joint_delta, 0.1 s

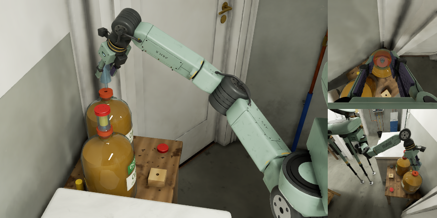R joints 66 100 -61 61 -113 91 29, 819 -439 387, 44 -32 -84, -60 -80 -1, 39. Torso joints 598. Base. Camera 457 538 945, 13 -81 -57, -99 -16 0

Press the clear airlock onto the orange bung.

R496492493493493486497463 B500500500
